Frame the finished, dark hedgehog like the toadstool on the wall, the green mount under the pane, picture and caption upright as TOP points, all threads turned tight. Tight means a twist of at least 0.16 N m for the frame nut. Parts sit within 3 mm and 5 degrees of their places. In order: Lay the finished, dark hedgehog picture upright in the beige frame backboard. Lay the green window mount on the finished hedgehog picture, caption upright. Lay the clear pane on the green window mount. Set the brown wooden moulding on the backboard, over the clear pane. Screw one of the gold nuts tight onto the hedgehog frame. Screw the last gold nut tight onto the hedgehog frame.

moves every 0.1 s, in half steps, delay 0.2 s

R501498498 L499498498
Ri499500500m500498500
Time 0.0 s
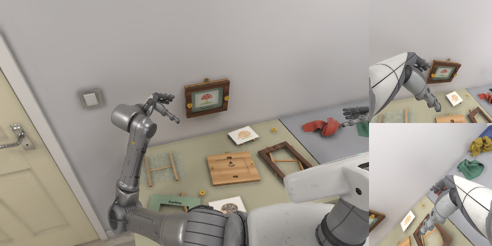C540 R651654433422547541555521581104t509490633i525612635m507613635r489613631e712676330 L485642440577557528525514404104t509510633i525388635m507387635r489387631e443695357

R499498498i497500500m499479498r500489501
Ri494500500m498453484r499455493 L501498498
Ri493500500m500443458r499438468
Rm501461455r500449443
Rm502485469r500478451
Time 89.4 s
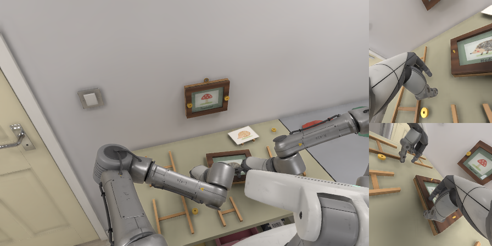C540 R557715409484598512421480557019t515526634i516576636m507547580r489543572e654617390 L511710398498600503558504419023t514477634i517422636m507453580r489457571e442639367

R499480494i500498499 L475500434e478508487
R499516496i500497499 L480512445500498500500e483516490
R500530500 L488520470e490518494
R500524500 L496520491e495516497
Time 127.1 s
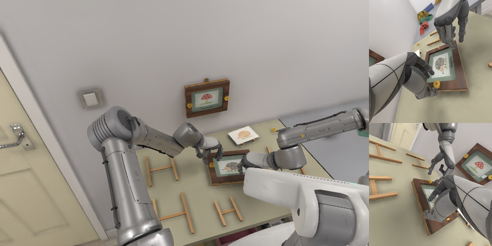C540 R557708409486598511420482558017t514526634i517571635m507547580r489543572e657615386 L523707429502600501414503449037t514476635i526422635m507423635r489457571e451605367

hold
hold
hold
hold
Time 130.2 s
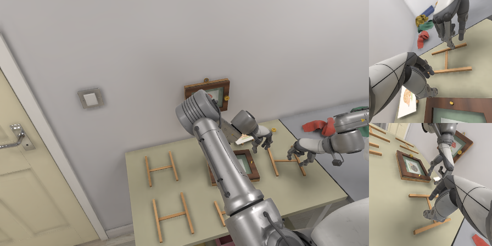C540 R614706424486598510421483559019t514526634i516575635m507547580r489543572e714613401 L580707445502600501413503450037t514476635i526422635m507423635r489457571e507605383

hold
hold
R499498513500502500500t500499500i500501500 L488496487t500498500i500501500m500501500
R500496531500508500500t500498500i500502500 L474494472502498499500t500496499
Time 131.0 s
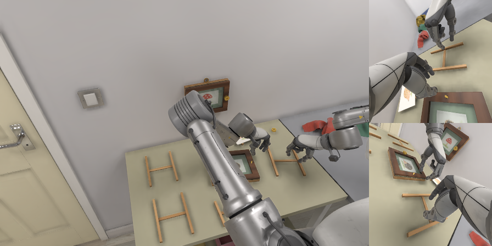C540 R614706432487599511426483566022t514524634i517577635m507547580r489543572e712614402 L575706439503600503415504448032t515472634i526424635m506424635r489457571e499604379

R499492589496574499500e435510544 L407486406506478490500
R497492592496576499500 L408490408506478490500
R497492592495576497500 L419510420504482493500
R497492592495574497500 L436530436503486495500
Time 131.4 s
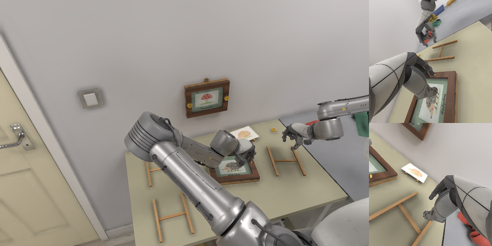C540 R614705452492599511467487594023t514524634i517577635m507547580r489543572e702617410 L555703420509599509425512436034t514475634i526424635m506424635r489457571e472608359

R497494592496574499500 L464544464501490498500
R500494593496574499500 L491550488499496498500
R502496593495572497500 L502540499
R500502585495568497500 L504526499
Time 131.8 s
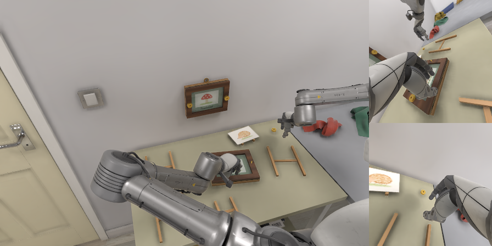C540 R613704472498600508523493597023t514524634i517577635m507547580r489543572e685620418 L541708407512598513433518428034t514475634i526425635m506424635r489457571e456619340

R499516566498554499500 L501520498
R500530546500538500500 L501516498
R502532522500522500500 L501516496
R502526508 L499522496
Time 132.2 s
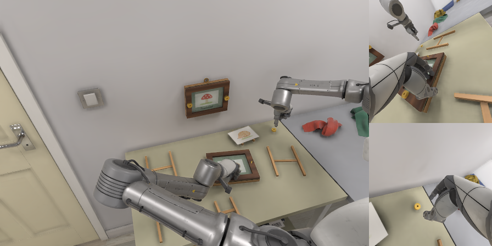C540 R613705491502600503566497575023t514524634i517577635m507547580r489543572e665627424 L541715407512598513433518428034t514475634i526425635m507425635r489457571e456626341

R502516501502502499500 Li500500501m501500501
Lm501500502
hold
hold
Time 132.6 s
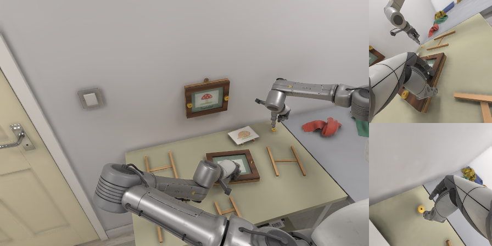C540 R613710493502600502573497568023t514524634i517577635m507547580r489543572e659632425 L541716407513598515433520428034t514475634i526424635m506424634r489457571e455628340

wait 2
R502498501 Li500499501
Lm500499502
R502498501
L501522498
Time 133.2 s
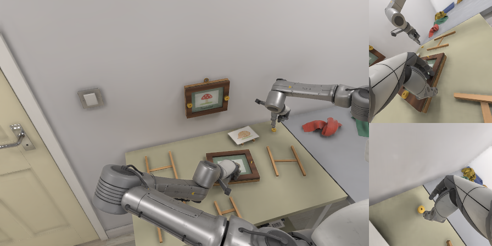C540 R613711494502600503573497568023t514524634i517577635m507547580r489543572e659632425 L541716407514598515434520428034t514475634i526425635m507425635r489457571e454629339

hold
hold
R498512499
R493528498 Lm501498502
R494540500
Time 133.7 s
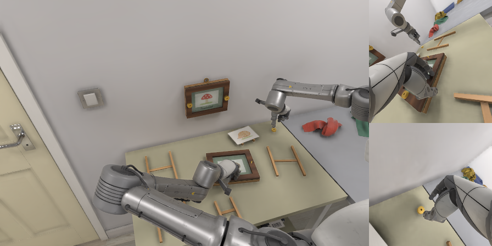C540 R614711494502600503573497568023t514524634i517577635m507547580r489543572e659632425 L541716407514598515434520428033t514475634i525425635m507425635r489457571e455629339

R496542499 Lm501498503
R499534498 Li500498501
R502522499
R502510499 Li500497501
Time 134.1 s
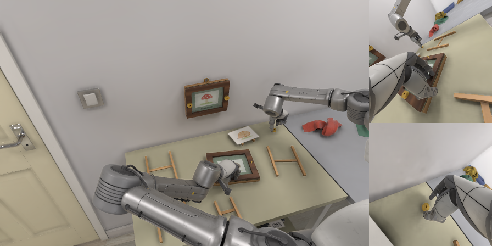C540 R612718494502600502573497568023t514524634i517577635m507547580r489543572e657637425 L541716407514598515434520428033t514475634i526425635m507425635r489457571e455629339

Lm500497503
R500500500
hold
Rt500502500i499499500
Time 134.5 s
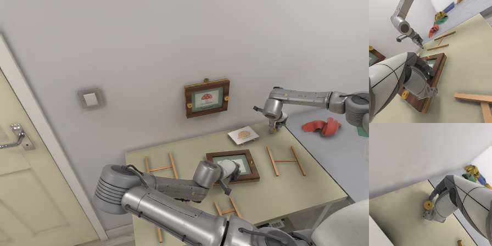C540 R612721494502600503573497568023t514524634i517577635m507547580r489543572e656639425 L541715407513598515434520428033t514475634i525425636m507425635r489457571e455629339

Rt501505500i500495500 Li501497501
Rt501509500i500492500 Li501496501m501496503
Rt502510500i501490500
Rt500503499i500496499m500500499r500500499
Rt501507498i501493498m500500497r500500497 Lm500496502
Rt501511497i501490497m500500496r500500497
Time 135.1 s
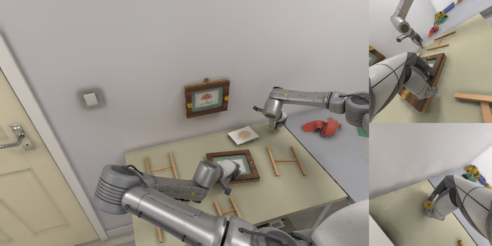C540 R612721494502600503573497568011t515532634i517570636m507547580r489543572e656639425 L541715407513598515434520428034t514475634i526425636m507425635r489457571e455629339

Rt501511498r500500497
Rt501510498m500500497r500500497 Li500496500
Rt500510497m500500497r500500497
Rt500510497i501490497m500500497r500500497
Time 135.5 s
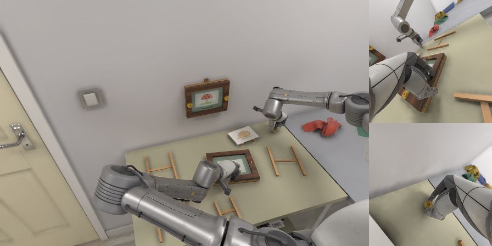C540 R612721494502600503573497568008t516533634i517568635m507547577r489543568e656639425 L541715407513598515434520428034t514475634i526425636m507424635r489457571e454629339

Rt500510497m500500497r500501497
Rt500510497m500500497r500501497
R502492499t500510497m500500497r500501497 Lm500497503
R502480499t500510497m500500497
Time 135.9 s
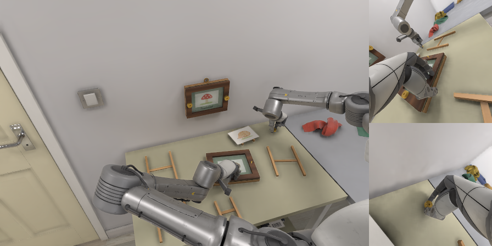C540 R612721494502600503573497568008t516533634i516568635m507547573r489544564e656639425 L541716407513598515433520428034t514475634i525424635m507424635r489457571e455629339

R500458500500498500500t500510497m500501497r500501498 Li501497502m500496504
R497440495500492500500t500510497
R486438477498474501500t500510497r499502499
R470448456498454501500t500510497
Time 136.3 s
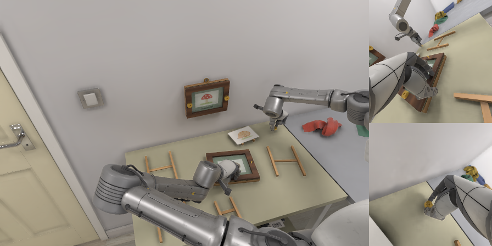C540 R612717494502600503573497569009t516533634i516568635m507548569r489545561e657636425 L541716407513598515433520428034t514475634i525425635m507424635r489457571e455629340

R463470446500442500500t500510498
R460490440500438500500t500510498
R457500439498438501500t500510497
R455500439498438501500t500510497 Li501496500
